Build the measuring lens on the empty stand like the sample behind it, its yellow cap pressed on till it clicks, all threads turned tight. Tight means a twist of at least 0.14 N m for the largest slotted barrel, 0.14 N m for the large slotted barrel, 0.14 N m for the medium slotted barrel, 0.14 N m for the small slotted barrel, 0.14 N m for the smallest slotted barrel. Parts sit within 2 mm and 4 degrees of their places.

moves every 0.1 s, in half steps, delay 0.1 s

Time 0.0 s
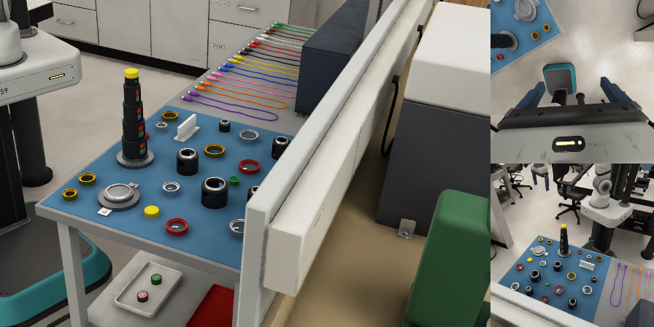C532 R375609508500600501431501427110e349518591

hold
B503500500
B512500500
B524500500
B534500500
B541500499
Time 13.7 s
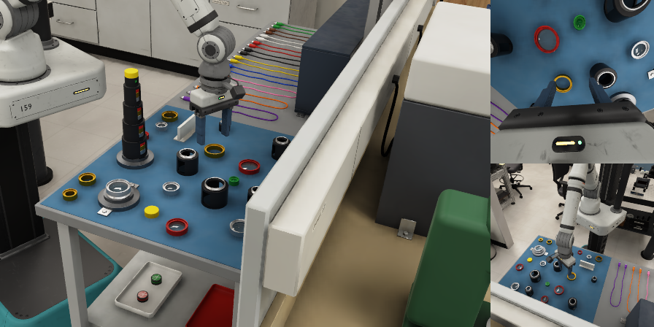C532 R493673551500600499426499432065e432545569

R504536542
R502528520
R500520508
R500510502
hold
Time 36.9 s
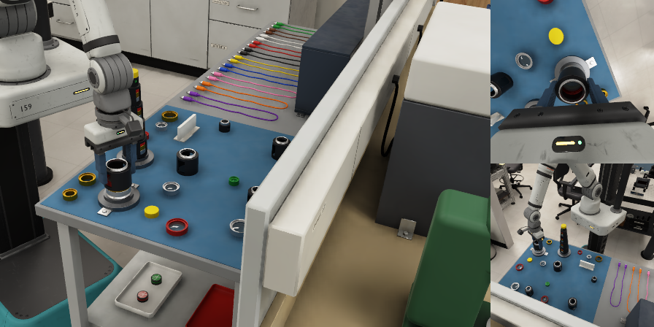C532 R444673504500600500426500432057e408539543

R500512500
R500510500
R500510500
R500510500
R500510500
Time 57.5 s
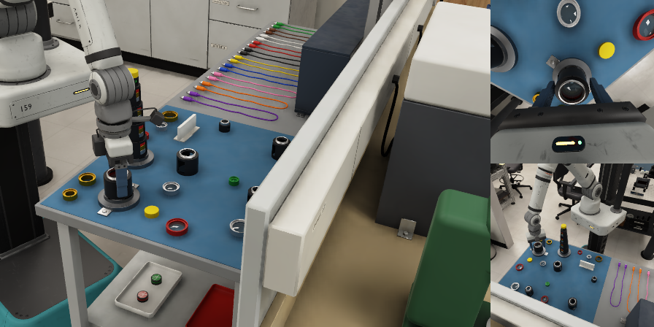C532 R444679504500600500548500413067e410542540

R500498500498380500500
R500500500500380500500
R500500500500380500500
R500500500500380500500
R500498500498386500500
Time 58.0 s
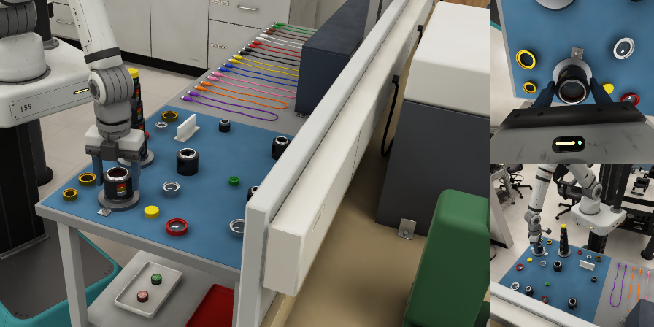C532 R444679504500600500600500498067e410542540

R500500502500424500500
hold
R500500500500496500500
R500498500500500500480
hold
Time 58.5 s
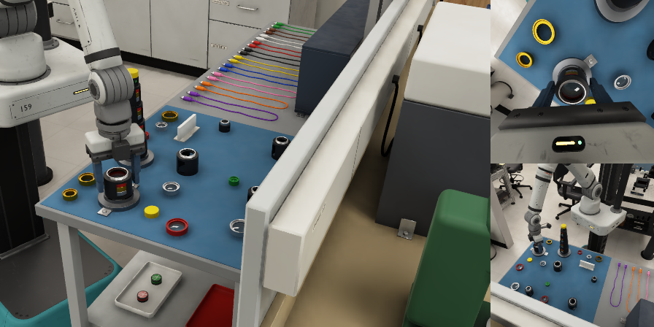C532 R444679504500600500587500550067e410542541

R500500500
hold
hold
hold
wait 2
R500500500500546500500
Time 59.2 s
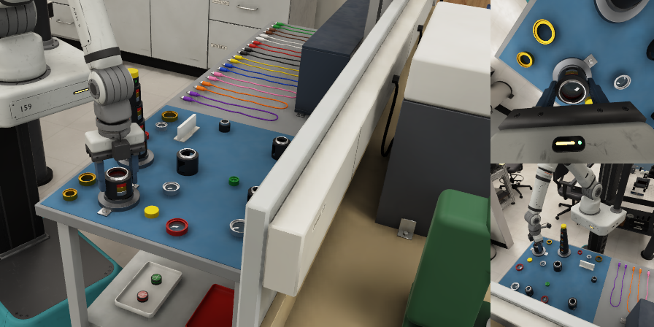C532 R444679504500600500586500550058e410542541

R500500500500592500500
R500500500500618500500
R500500500500618500500
R500500500500618500500
R500500500500618500500
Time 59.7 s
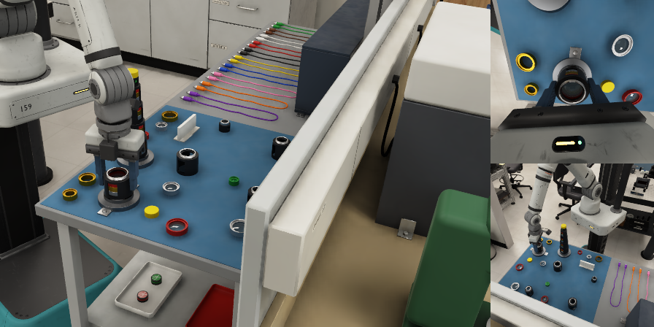C532 R444679504500600500596500472058e410542541

R500500500500620500500
R500500500500620498500
R500500500500618498500
R500500500500618498500
R500500500500618498500
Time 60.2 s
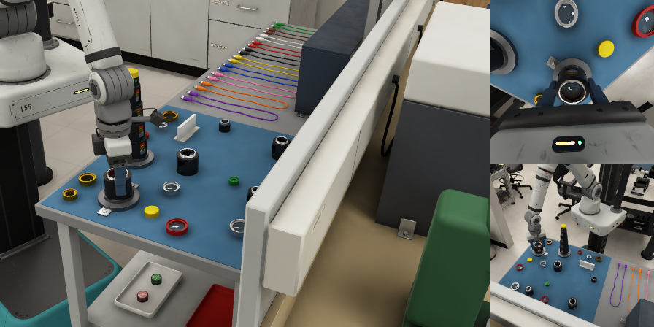C532 R444679504500600500526500403058e410542541

R500500500500620500500
R500500500500620500500
R500500500500618500500
R500500500500618500500
R500500500500618498500
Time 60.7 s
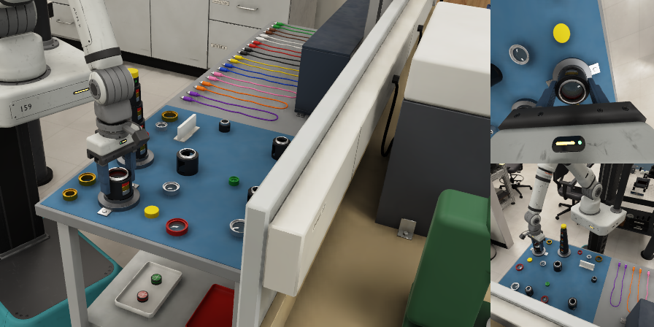C532 R444679504500600500431500428058e410542541

R500500500500618498500
R500500500500616498500
R500500500500604498500
R500500500500586498500
R500500500500564498500
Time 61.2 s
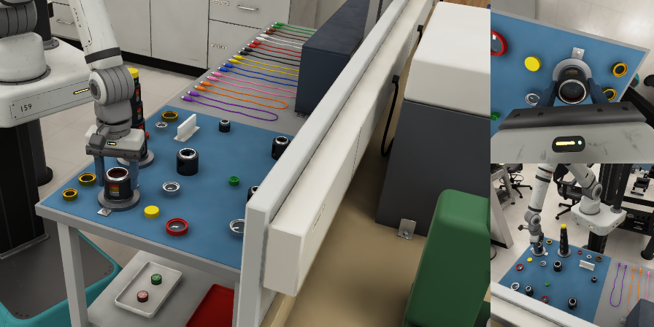C532 R444679504500600500401500515058e410542541

R500500500500548498500
R500500500498532498500
R500500500498522498500
hold
hold
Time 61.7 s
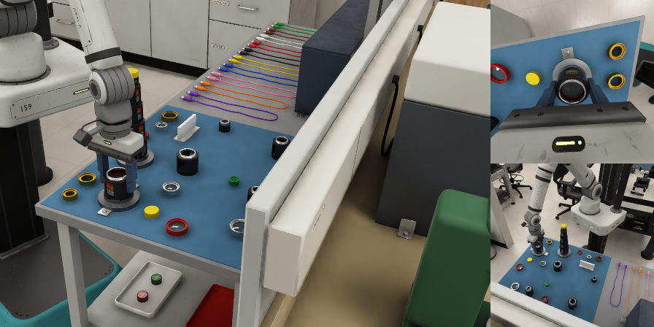C532 R444679504500600500411500546058e410542541

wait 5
R500500500500502498510
hold
hold
hold
hold
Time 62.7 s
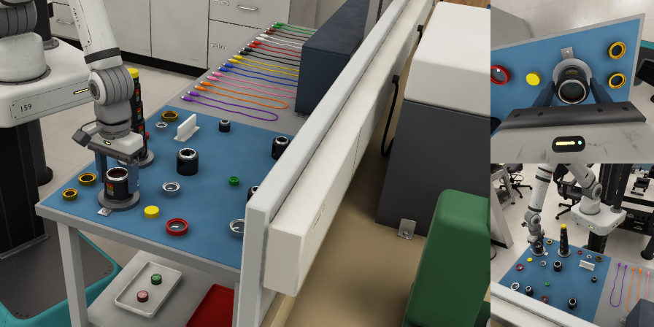C532 R444679504500600500412500547068e410542540

hold
R500490500500498500500
R500474500500496500500
R502456500498490500500
R504444498498484500500
R520446492500476502500
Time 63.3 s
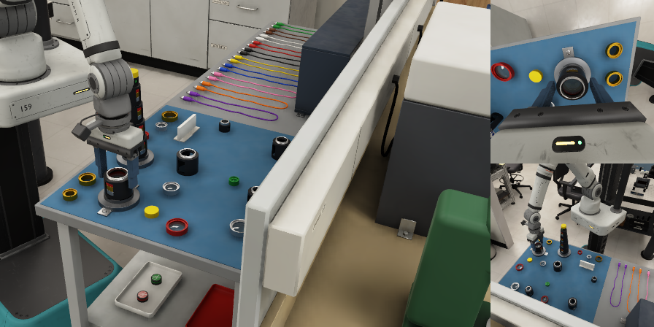C532 R444674504500600500410500544068e408539543

R546458484500472502500
R570478475500466500489
R580492471500462500500
R580502471500460500500
R578508473500460500500
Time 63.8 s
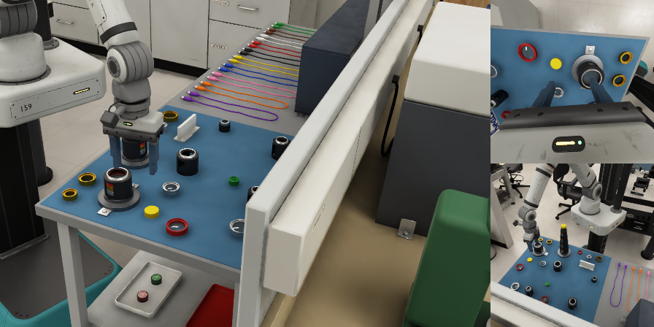C532 R456666500500600500402500520068e411540545

R576510473500460500500
R574512473500460500500
R574514473500460500500
R574516475500460500500
R574516475500460498500
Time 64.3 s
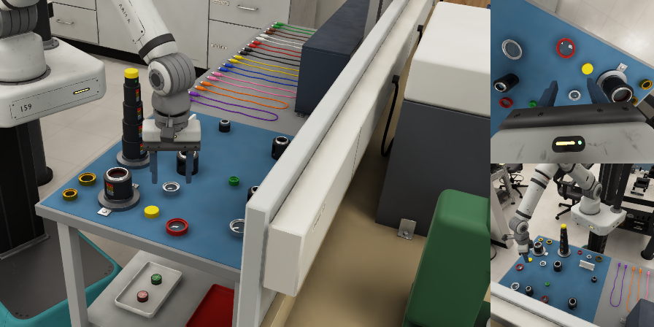C532 R476668494499600500401500484057e422551541

R574518473500460498500
R576520473500460500500
R580524471498460500500
R582526471498462500500
R582530471500464498500
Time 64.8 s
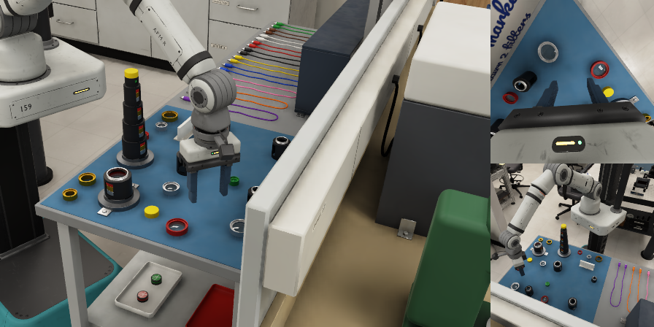C532 R495673488499600500413500451057e433566537

R572532475500470498500
R552530482500480500500
R532522490498488500500
R514516496
R504510498
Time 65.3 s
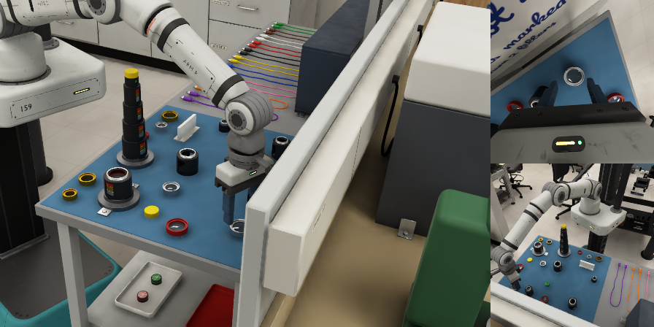C532 R511680483499600500426500433057e441587534

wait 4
R500500500
hold
hold
hold
R496506496
R492514492
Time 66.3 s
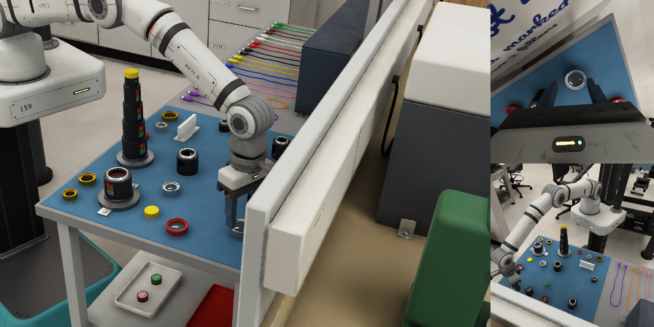C532 R511682483500600500426500432057e442588534

R492520492
R496520494
R500518498
R500512500
R500506500
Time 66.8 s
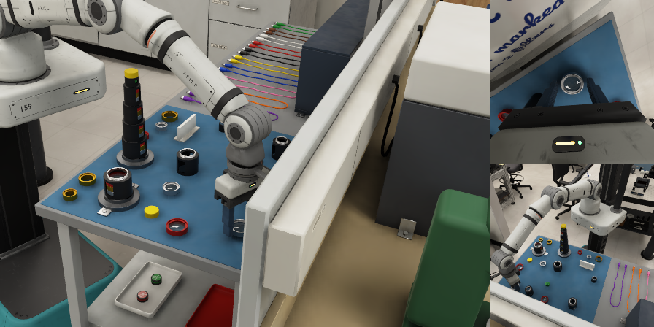C532 R510686482500600500426500432057e442591533

hold
R500500500502500500475
hold
hold
hold
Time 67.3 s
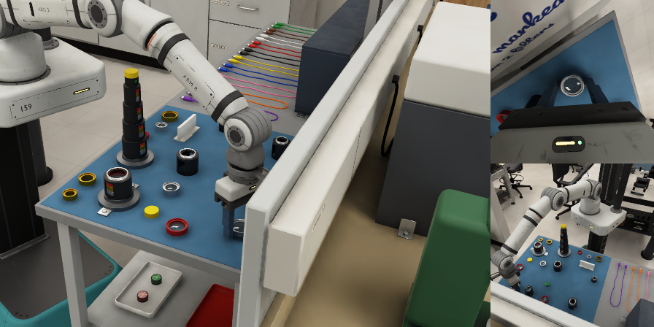C532 R510687482500600500426500432057e442592532

hold
hold
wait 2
R494488502
R486474506
R462460514
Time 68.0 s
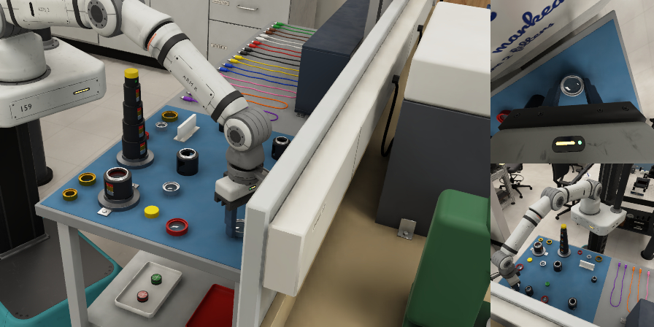C532 R510686482500600501426500432044e442592533

R436456524
R412454533
R398456539500500500500
R394460541
R392462543
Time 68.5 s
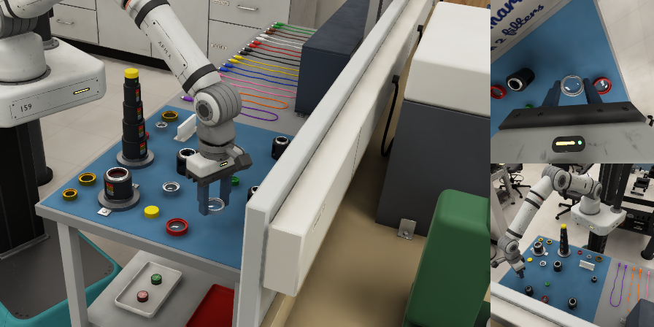C532 R494676487501600500426500432044e432567536

R392464541
R390466543
R390470543
R392472541
R398478539
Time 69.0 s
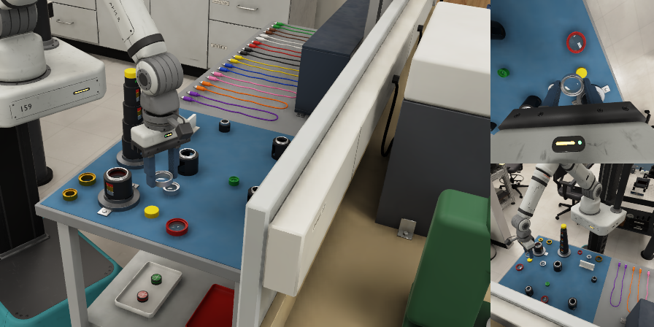C532 R466668497501600500426500432044e416545542

R406484535
R428494527
R452502518
R476510510
R490512504
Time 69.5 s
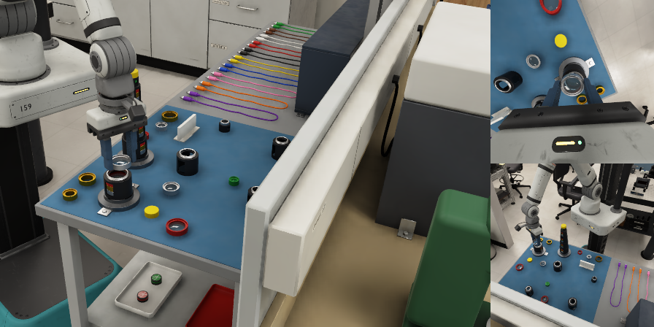C532 R445665504500600500426500433044e405535547

R498508500
hold
hold
hold
hold
R500508500
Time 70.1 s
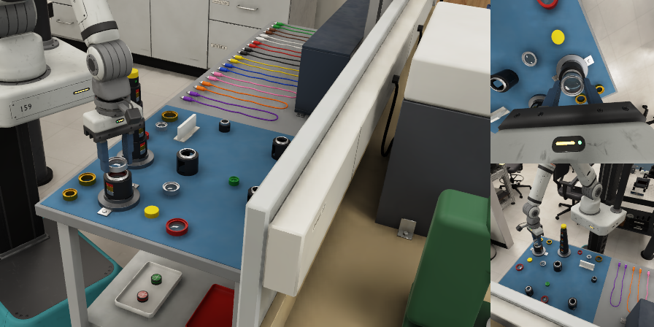C532 R444667504500600500426500433044e405535546

R500516502
R500520502
R500514500
R500510500
R500506500
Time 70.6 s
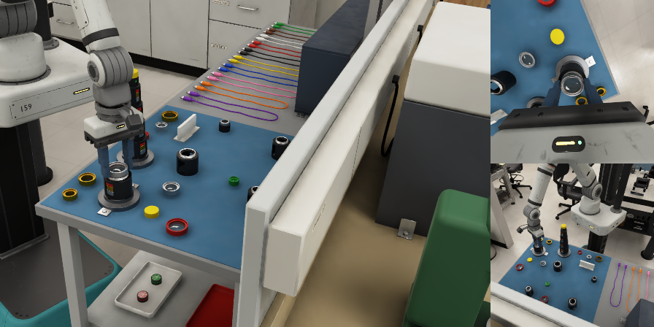C532 R444670504500600500426500433044e406537545

R500504500
hold
hold
R500500500
hold
hold
hold
R500500500500500500510
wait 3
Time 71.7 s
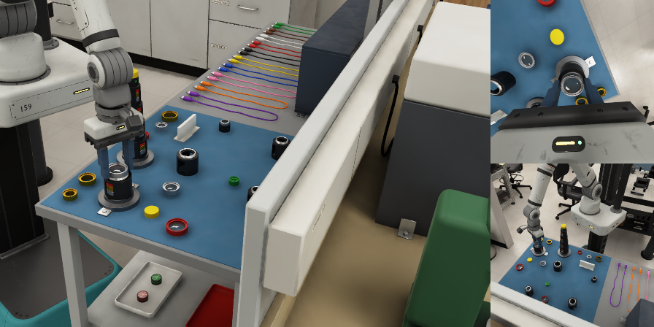C532 R444670504500600500426500433051e406537545

hold
hold
R500494500500500500504
R500482500
R506466504
R520450514
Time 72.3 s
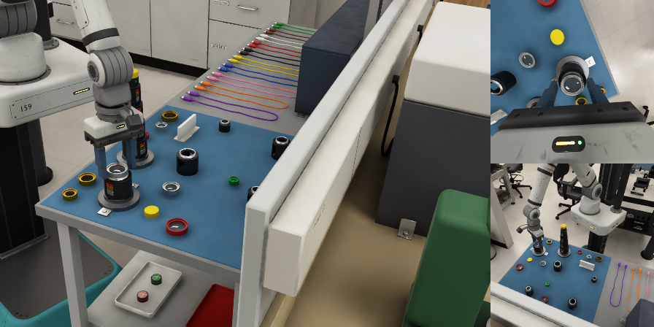C532 R444670504500600500426500433058e406537545

R542442528
R564448546
R578460559
R583474571
R579486581
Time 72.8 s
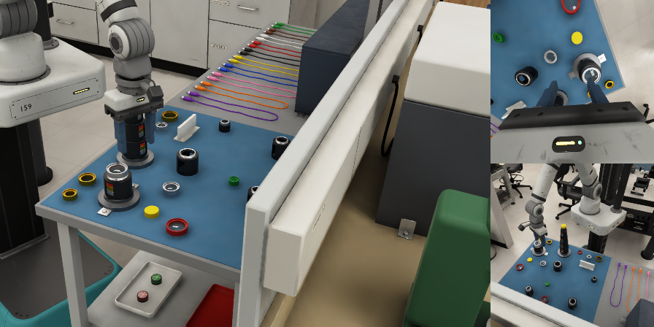C532 R455657513500600500426500432058e406532555

R573494587
R565502594
R555508598
R545514604
R537518606
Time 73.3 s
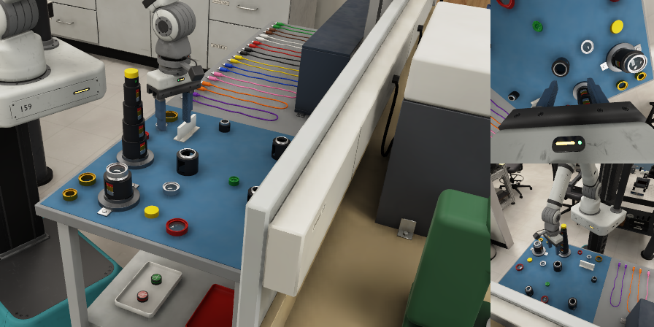C532 R472656535500600500426499433058e414532566

R529524608
R517528608
R507530610
R495532608
R487534608
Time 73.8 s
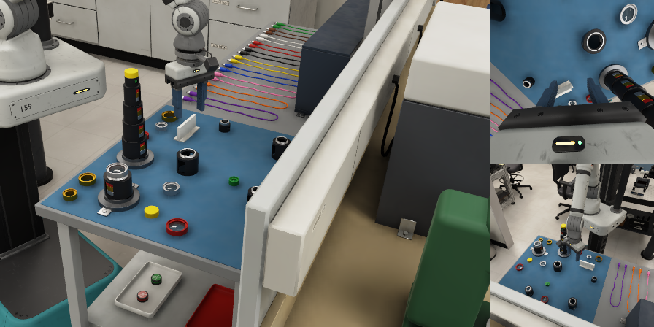C532 R477662563500600499426499433058e419533577

R479538604
R471540602
R463542600
R459542594
R457540582
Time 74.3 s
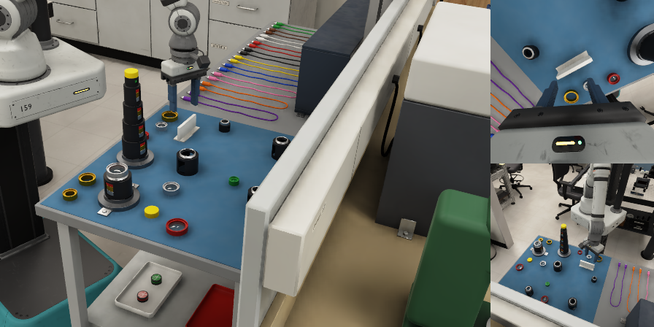C532 R471671586500600499426499433058e422534590

R461536566
R470530546
R482522528
R490516512
R496510504
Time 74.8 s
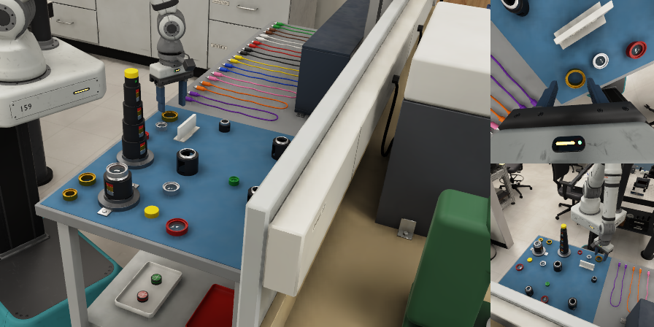C532 R461680603500600499426499433058e425536599

R500506500
hold
hold
hold
hold
R498506494
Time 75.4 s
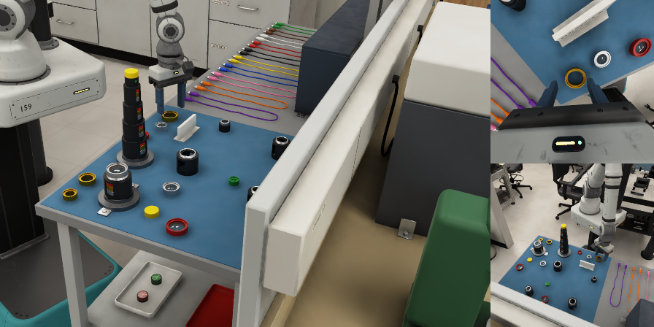C532 R461682604500600500426500433058e426537599

R496514488
R496520488
R498520492
R500518496
R500514498
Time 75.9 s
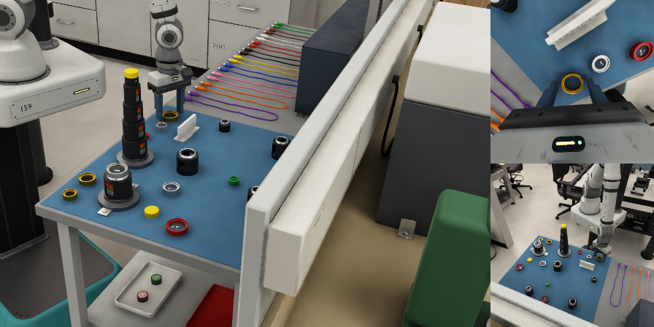C532 R460686602500600500426499433058e429539598

hold
hold
hold
R500500500502500498475
hold
R498500500500500500500
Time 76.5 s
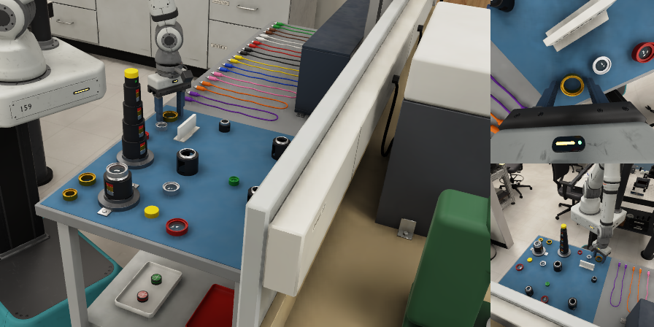C532 R460687601500600500426500433057e431541598

hold
hold
hold
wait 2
R500482500
R502462496
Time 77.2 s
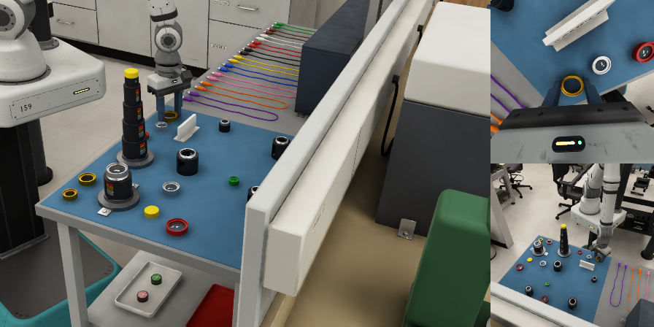C532 R460687601500600500426500433044e431540598

R506432484
R510414470
R516402452
R520404436
R519412418
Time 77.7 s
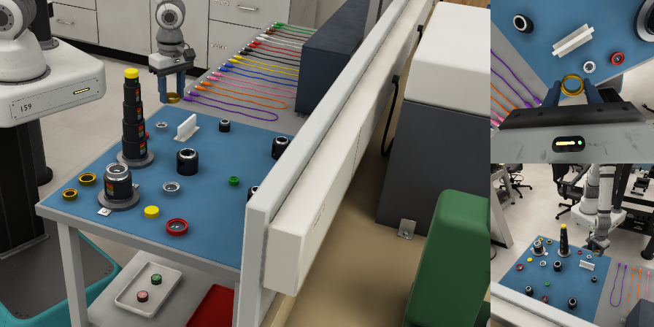C532 R463668595500600500426501433044e418530594

R517422408
R513434400
R507444394
R501456386
R495464382
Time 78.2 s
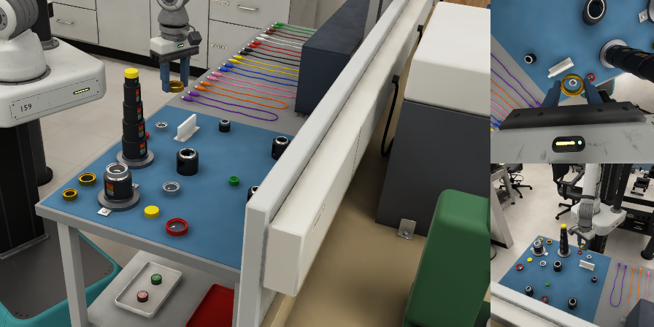C532 R467650571500600501426501432044e406524584

R487476382
R479486382
R471498382
R465506382
R459516386
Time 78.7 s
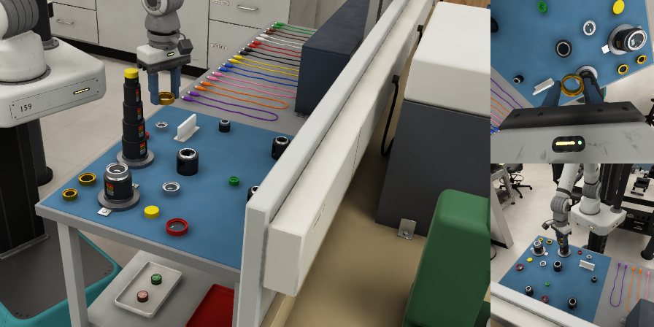C532 R464646544501600501426501432044e403525573

R453526390
R445536396
R441542402498500502500
R441546414
R443550428
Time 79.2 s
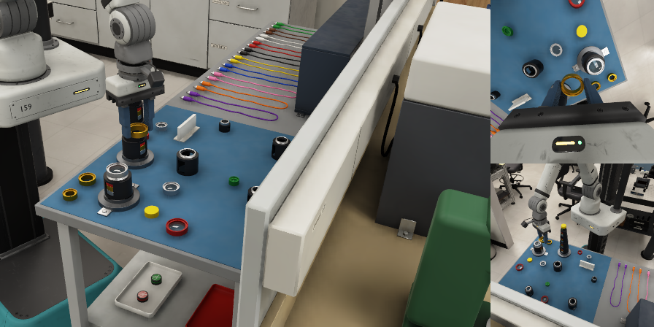C532 R452654514500600501426501432044e403529558

R456544448
R470534468
R486524484
R494518496
hold
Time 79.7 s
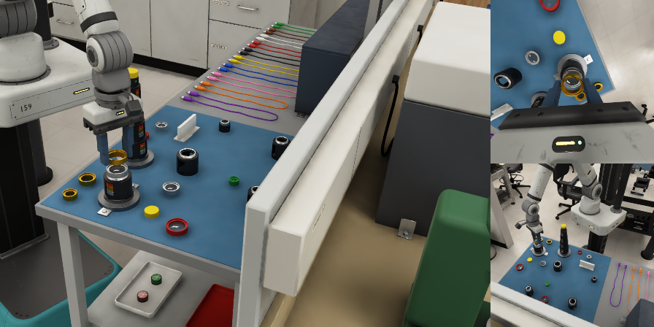C532 R444663504500600500426500433044e403534548

hold
hold
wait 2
R500508500
R500516500
R500520500
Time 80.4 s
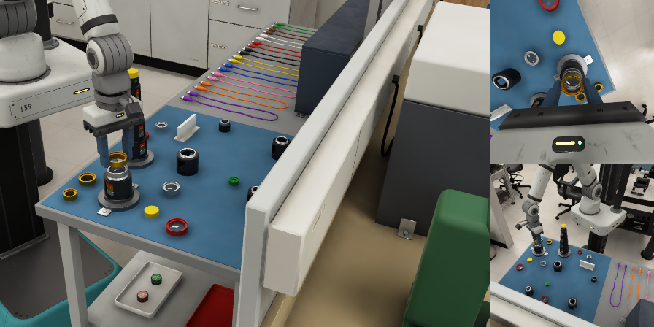C532 R444664504500600500426500432044e404534548

R500516500
R500510500
R500506500
hold
hold
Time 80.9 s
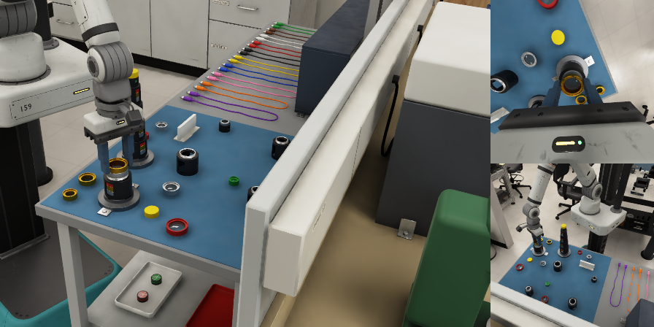C532 R444667504500600500426500432044e405536546

R500500500
hold
hold
hold
R500500500500500500510
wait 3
R500494500500500500504
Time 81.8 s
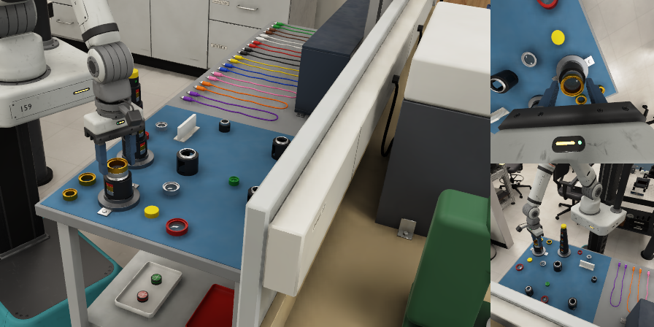C532 R444667504500600500426500433054e405536546

R500482500
R502470498
R512464490
R530472478
R552492460
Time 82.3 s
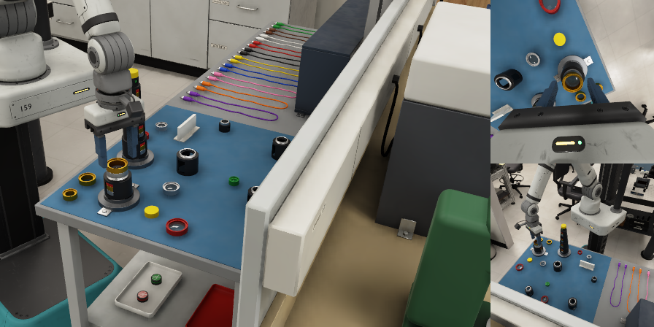C532 R446662503500600500426500432058e404534548

R568514447
R576532439
R580542439
R580552439
R576556443
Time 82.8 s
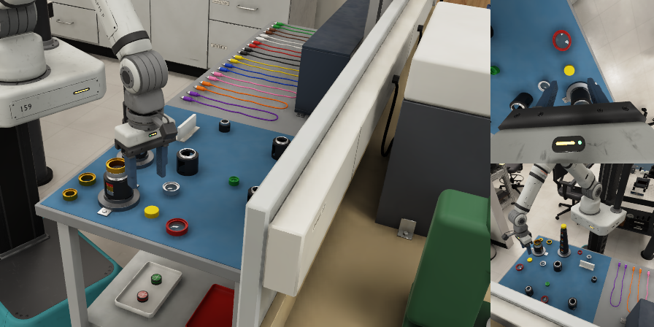C532 R464667490500600501426500432058e414545540

R566556449
R552550460
R534540472
R518530486
R506520494
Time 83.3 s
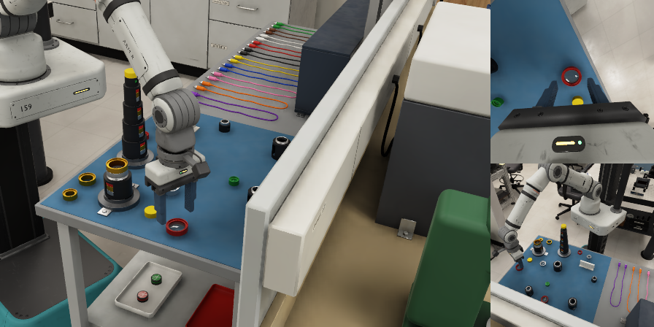C532 R478680480500600501426500432058e425563531

R502512498
hold
hold
hold
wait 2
R498512502
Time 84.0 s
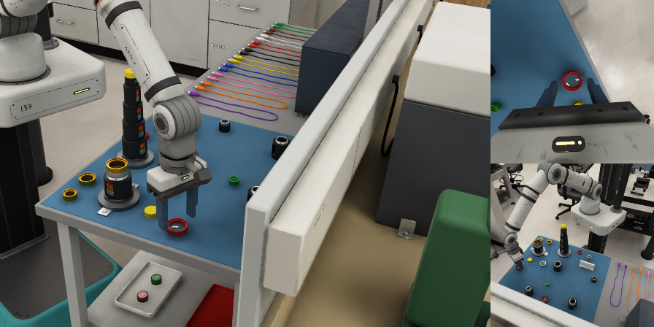C532 R478682479500600500426500432058e426566530

R498524504
R498528502
R500520500
R500510500
hold
